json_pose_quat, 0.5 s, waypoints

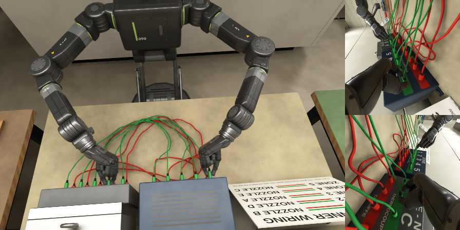R 717 -168 113, 83 -4 -55, 4 100 0, 0, tips 12 37 124, 17 58 126, 6 45 63, -10 43 56, -22 42 51. L 709 193 116, 85 -4 -53, 5 100 0, 1, tips 15 -36 125, 16 -58 127, 7 -45 64, -10 -43 57, -22 -41 51. Base. Camera 882 63 887, -47 1 -88, 6 100 -2
{"right": {"position": [0.717, -0.168, 0.113], "rotation": [0.472, 0.017, 0.881, -0.011], "gripper": 0.000, "thumb": [0.012, 0.037, 0.124], "index": [0.017, 0.058, 0.126], "middle": [0.006, 0.045, 0.063], "ring": [-0.010, 0.043, 0.056], "little": [-0.022, 0.042, 0.051]}, "left": {"position": [0.709, 0.193, 0.116], "rotation": [0.484, 0.021, 0.875, -0.011], "gripper": 0.001, "thumb": [0.015, -0.036, 0.125], "index": [0.016, -0.058, 0.127], "middle": [0.007, -0.045, 0.064], "ring": [-0.010, -0.043, 0.057], "little": [-0.022, -0.041, 0.051]}, "base": [0.000, 0.000, 0.000]}

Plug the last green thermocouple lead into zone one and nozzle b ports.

{"right": {"position": [0.723, -0.169, 0.113], "rotation": [0.475, 0.016, 0.880, -0.009], "thumb": [0.016, 0.056, 0.117], "index": [0.020, 0.039, 0.119], "ring": [-0.011, 0.043, 0.056], "little": [-0.021, 0.041, 0.052]}, "left": {"position": [0.721, 0.194, 0.116], "rotation": [0.484, 0.020, 0.875, -0.011], "gripper": 0.000, "thumb": [0.018, -0.063, 0.113], "index": [0.021, -0.030, 0.114], "middle": [0.007, -0.045, 0.063], "ring": [-0.010, -0.043, 0.056], "little": [-0.022, -0.042, 0.051]}}
